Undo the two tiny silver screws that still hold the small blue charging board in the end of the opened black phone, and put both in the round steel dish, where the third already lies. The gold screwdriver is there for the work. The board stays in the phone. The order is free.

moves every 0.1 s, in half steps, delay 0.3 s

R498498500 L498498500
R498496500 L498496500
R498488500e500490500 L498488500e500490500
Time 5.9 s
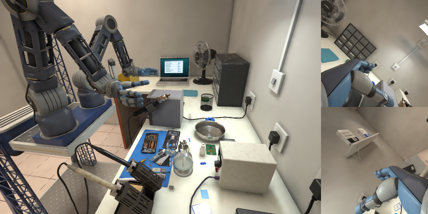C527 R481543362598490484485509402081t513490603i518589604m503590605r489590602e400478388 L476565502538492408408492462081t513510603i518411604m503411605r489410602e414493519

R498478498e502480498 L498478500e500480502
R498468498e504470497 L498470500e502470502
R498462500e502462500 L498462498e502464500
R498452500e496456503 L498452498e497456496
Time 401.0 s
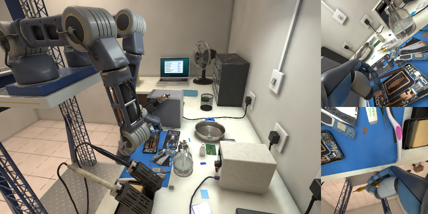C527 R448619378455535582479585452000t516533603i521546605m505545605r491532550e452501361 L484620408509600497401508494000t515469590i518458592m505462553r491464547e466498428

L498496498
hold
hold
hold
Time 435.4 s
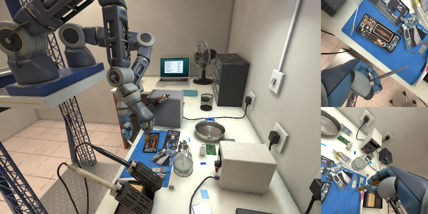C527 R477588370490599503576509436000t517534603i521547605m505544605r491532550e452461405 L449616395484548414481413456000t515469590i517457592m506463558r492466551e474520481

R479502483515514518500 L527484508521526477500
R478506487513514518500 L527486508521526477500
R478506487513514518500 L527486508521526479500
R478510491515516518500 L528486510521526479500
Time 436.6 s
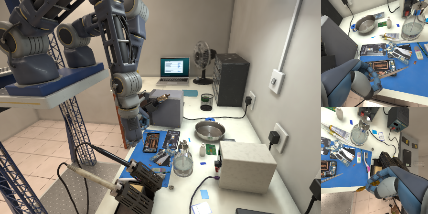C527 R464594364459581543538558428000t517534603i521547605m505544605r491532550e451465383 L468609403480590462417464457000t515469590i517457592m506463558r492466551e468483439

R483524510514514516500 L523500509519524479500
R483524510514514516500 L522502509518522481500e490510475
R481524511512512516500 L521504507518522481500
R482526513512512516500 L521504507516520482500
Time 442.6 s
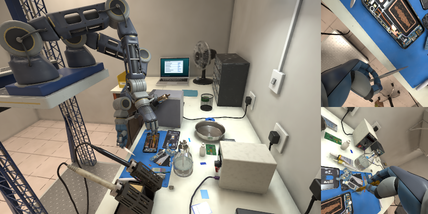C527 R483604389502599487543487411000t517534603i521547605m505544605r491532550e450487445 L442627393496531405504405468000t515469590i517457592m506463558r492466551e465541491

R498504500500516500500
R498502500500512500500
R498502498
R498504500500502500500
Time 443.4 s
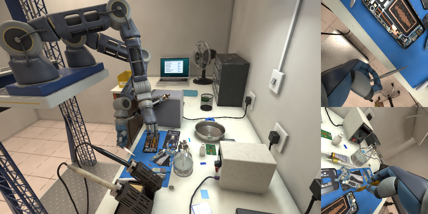C527 R483607389500599486528487405000t517534603i521547605m505544605r491532550e452488441 L443627393496531405504405468000t515469590i517457592m506463558r492466551e465541491

hold
R498500500
R496500499
R496500499
R496500501
R498500500
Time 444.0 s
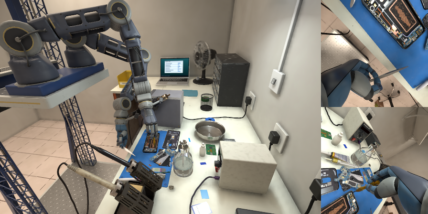C527 R483607389500599486528487405000t517534603i521547605m505544605r491532550e452489441 L443627393496531405504405468000t515469590i517457592m506463558r492466551e465541491

hold
hold
hold
hold
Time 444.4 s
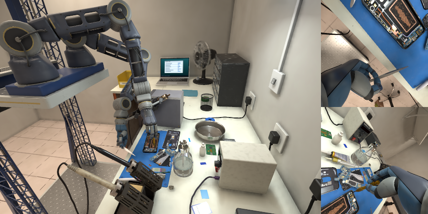C527 R482607389500599486528487405000t517534603i521547605m505544605r491532550e452489442 L443627393496531405504405468000t515469590i517457592m506463558r492466551e465541491

R498500498
hold
R498500500
R498500500
R498502500
hold
R498500500
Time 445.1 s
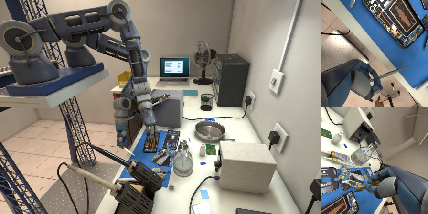C527 R482608389500599486528487405000t517534603i521547605m505544605r491532550e452489442 L443627393496531405504405468000t515469590i517457592m506463558r492466551e465541491

R498502500
hold
R498502500
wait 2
R498502500500496500500
R498504500500492500500
R498504500500486500500
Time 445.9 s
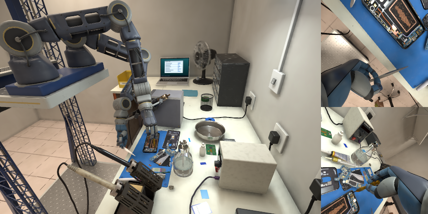C527 R482608389500599486528487405000t517534603i521547605m505544605r491532550e453490441 L443627393496531405504405468000t515469590i517457592m506463558r492466551e465541491

R498504500502482500500
R496504501500476500500
R494504499500470500500e491516520
R492504497500460502500e524484454
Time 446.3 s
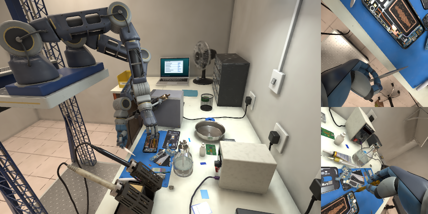C527 R483608389501599486534487407000t517534603i521547605m505543605r491532550e451491445 L443627393496531405504405468000t515469590i517457592m506463558r492466551e465541491

R495504497500450500500e540472415
R498504500502444500500
R496504503502438500500e531494419 L498498500
R496504501502432500500
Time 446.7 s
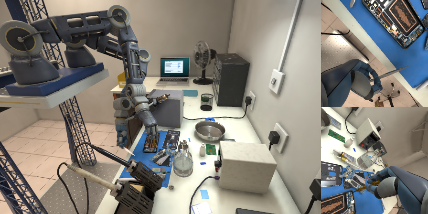C527 R482608388504599486557487419000t517534603i521547605m505543605r491532550e453490441 L443627393496531405504405468000t515469590i517457592m506463558r492466551e465541491

R496504499502428500500
R496504499502428500500
R496504499502430500500
R496504499500430502500
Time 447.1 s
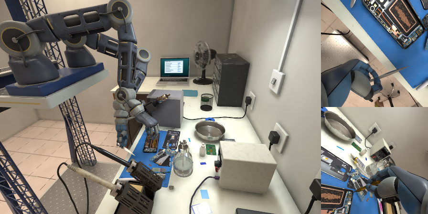C527 R483608388510599490588486454000t517535603i521547605m505543604r491532550e458489426 L443627393496531405504405468000t515469590i517457592m506463558r492466551e465541492

R496504499500428502500
R496504499500428500500
R495504497500428500500e507524467
R497504496500428500500
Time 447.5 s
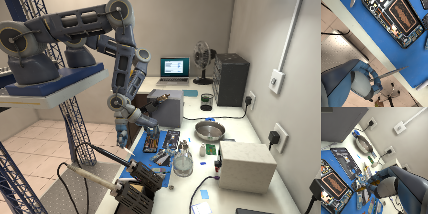C527 R483609388513599495599487498000t518535603i521547606m505543604r491532550e460491418 L443627393496531405504405468000t515469590i517457592m506463558r492466551e465541492

R497504496500430502500
R496504499500432502500e503528481
R498504498500438500500
R498502498500450500500
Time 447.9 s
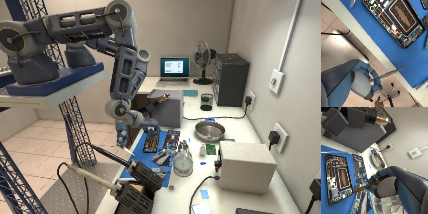C527 R483609388514599503583487554000t518535603i521548606m505542604r491532550e462496409 L443627393496531405504405468000t515469590i517457592m506463558r492466551e465541491

R498502498500462500500
R498504498500474500500
R496504499500486500500
R496502499
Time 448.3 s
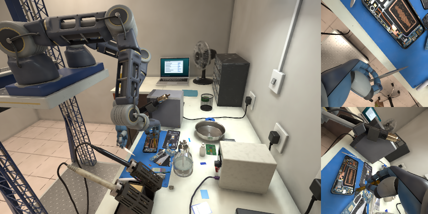C527 R483609388511599508558487581000t519535602i521548606m505541604r491532550e462499407 L443627393496531405504405468000t515469590i517457592m506463558r492466551e465542492

hold
hold
R498502500500508500500
R498502500500516500500
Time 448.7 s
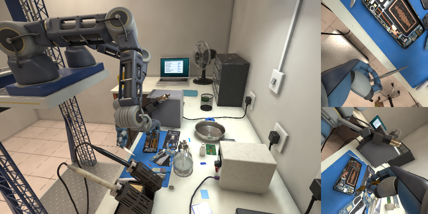C527 R483609388510599510547486587000t519536602i521548606m505541603r491532550e462500406 L443627393496531405504405468000t515469590i517457592m506463558r492466551e465541492

R496502501500524500500e499496510
R496502499498530500500
R496502501498534500500
R496502501500536500500
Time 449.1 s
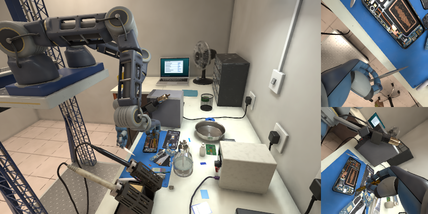C527 R483609388511599509554486583000t519536602i521548606m505541603r491532550e462500407 L443627393496531405504405468000t515469590i517457592m506463558r492466551e465542492

R496502501500536500500
R496502499500534500500
R496502501500528500500
R498502500500520500500
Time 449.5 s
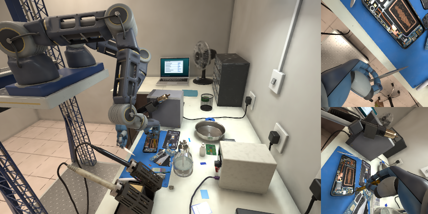C527 R483609388513599506573486567000t519536602i521548606m505541603r491532550e462497408 L443627393496531405504405468000t515469590i517457592m506463558r492466551e465542492

R498502500500512500500
hold
hold
hold
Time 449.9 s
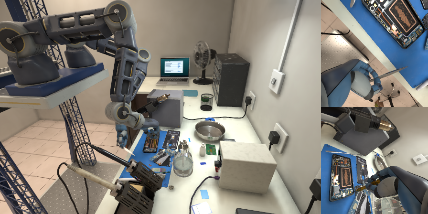C527 R483609388514599504584486553000t519536602i521548606m505541603r491532550e462495408 L443627393496531405504405468000t515469590i517457592m506463558r492466551e465542492

R498502500498488502500e501512504
R498502500498476502500
R498502498500464500500
R498502498500458500500
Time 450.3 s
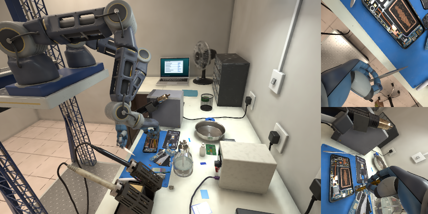C527 R483609388514599504584486552000t519536602i521548606m505541603r491532550e462495408 L443627393496531405504405468000t515469590i517457592m506463558r492466551e465542492

R498502498500456500500e502522498
R498502498500458500500
R498502498500464500500
R498500498500474500500
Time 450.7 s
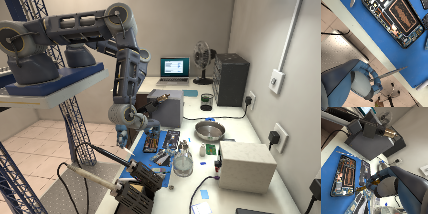C527 R483609388512599507567487573000t519537602i521548606m505540603r491532550e462497407 L442627393496531405504405468000t515469590i517457592m506463558r492466551e465541491

R498500500498484500500
R498498500498490500500
R498498500500494500500
R498496498500496500500
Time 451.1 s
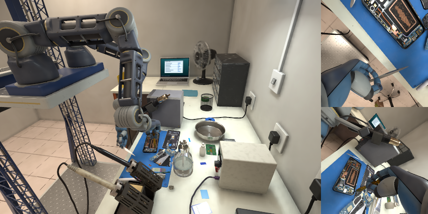C527 R483609388510599510548487587000t520537602i521548606m505540603r491532550e462501407 L443627393496531405504405468000t515469590i517457592m506463558r492466551e465541491

R498494498
R498494500500498498500
R498492502
R498492500
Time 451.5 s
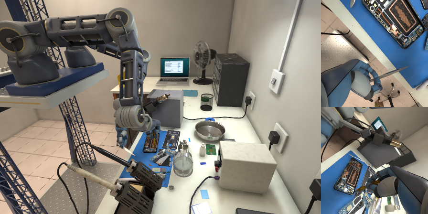C527 R483608388509599510545487588000t520537602i521548606m505540603r491532550e462501407 L443627393496531405504405468000t515469590i517457592m506463558r492466551e465541492

R500492500
R498494500
R498496500
hold
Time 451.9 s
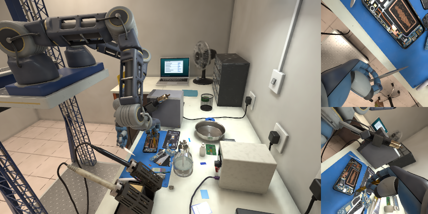C527 R483607388510599510544487589000t520537602i521548606m505540603r491532550e462500407 L443627393496531405504405468000t515469590i517457592m506463558r492466551e465541492

hold
R498496500500506500500
R498494498502512500500
R498494498502516500500
R498494498502518498500
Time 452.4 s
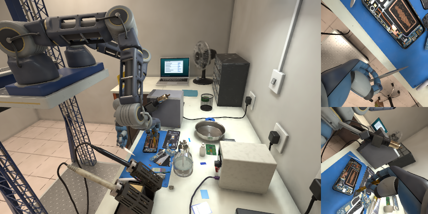C527 R483607388510599510545487589000t520537602i521548606m505540603r491532550e462499407 L443627393496531405504405468000t515469590i517457592m506463558r492466551e465541492

R497492496502522498500
R497490496502524498500
R497490496502526498500e499490504
R497490496504530497500
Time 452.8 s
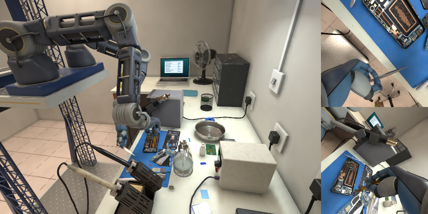C527 R483606388512599510555485582000t520537602i521548606m505540603r491532550e462497406 L443627393496531405504405468000t515469590i517457592m506463558r492466551e465541492

R497490496504532497500
R497488496502534498500
R497488496502534498500
R497488496502536498500
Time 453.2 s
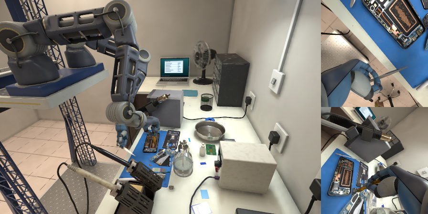C527 R483604387515598509571483568000t520537602i521548606m505540603r491532550e462494406 L443627393496531405504405468000t515469590i517457592m506463558r492466551e465542492

R497488494502540500500e497482510
R499486496502540500500
R501486496500540498500
R499486496500542498500
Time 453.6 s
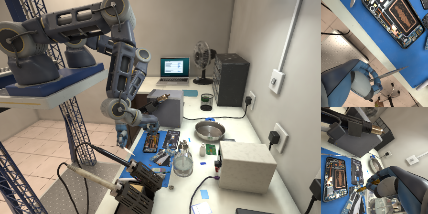C527 R483602386519598506587481546000t520537602i521548606m505540603r491532550e461489406 L443627393496531405504405468000t515469590i517457592m506463558r492466551e465541492

R499484494500544500500
R501484494500546500500
R501482492500546500500e491478534
R501480490500546500500e490474532 L498496500
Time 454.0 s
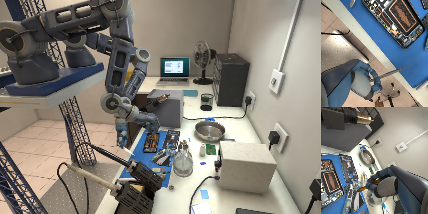C527 R483599385520598500597480517000t520537602i521548606m505540603r491532550e460484409 L442627393496531405504405468000t515469590i517457592m506463558r492466551e465541491

R502476488500548500500e488468530 L500488500
R502474484500548502500 L502478502502504498500
R497472476503548506500 L509468505507510493500
R489472469506546511500 L517460506512516486500
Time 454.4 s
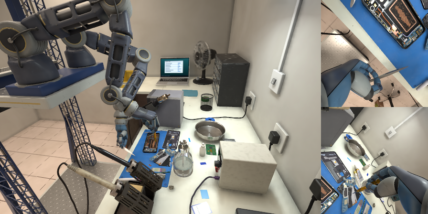C527 R484596383519598494597480487000t520537602i521548606m505540603r491532550e459480414 L442626393496531405504405468000t515469590i517457592m506463558r492466551e465541492

R480474460511540519500 L521462505516522482500
R471478454518536526500 L525470506518526481500
R465484451522530529500 L528474510521530479500e527406433
R463488453523526531500 L530476510523532476500e519404422
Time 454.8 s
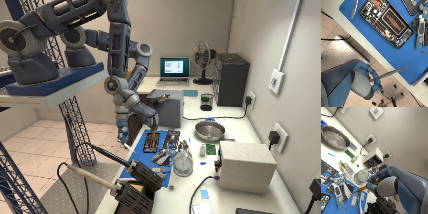C527 R483590376510599492585487450000t520537602i521548606m505540603r491532550e454469415 L445619394490538408494408462000t515469590i517457592m506463558r492466551e472527485

R462496459525524533500 L532476510525534474500e511404411
R463504469525524533500 L534478509526536472500
R465512479525524531500 L536480509528538470500
R468518488525524531500 L538482511528540470500
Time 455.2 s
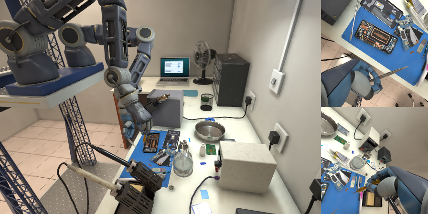C527 R475587367487599508572515432000t520537602i521548606m505540603r491532550e450459399 L451615396478555419469417453000t515469590i517457592m506463558r492466551e476506469

R469524494525522531500 L538482511528540470500
R472528500524522529500 L538482511530540469500
R472530504524522529500 L538484509530540469500
R475532508522522527500 L538488509530540469500
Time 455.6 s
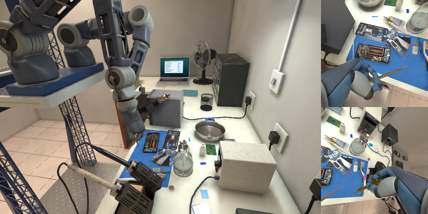C527 R468590363470592527555540426000t520537602i521548606m505540603r491532550e449459388 L458612399472573437442435451000t515469590i517457592m506463558r492466551e474492453

R475534510520520525500 L538490509528540470500
R476536514520518525500 L538492509528540470500e472490445
R476536516520518525500 L536496509528538470500
R476536518520518523500 L535498507526534472500
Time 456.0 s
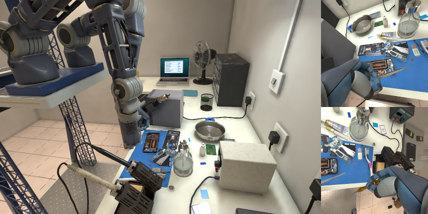C527 R461597365458575551528564429000t520537602i521548606m505540603r491532550e451469376 L468609402476591467414465463000t515469590i517457592m506463558r492466551e465480432

R477536520517516520500 L533500505523532475500
R477536520517516520500 L531504506521532477500
R477536522515514518500 L529508506519528479500
R479534523512514516500 L527510506517524479500
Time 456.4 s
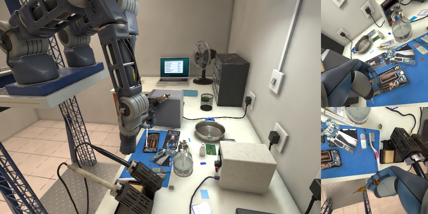C527 R457604368453560565508576436000t520537602i521548606m505540603r491532550e453478371 L476609404489599489403487482000t515469590i517457592m506463558r492466551e461480424

R481532523512512514500 L525516506514520484500
R483530521512510512500 L523522507512516488500
R485526520510508511500 L515516504507508493500
R486520518505506509500 L504508501
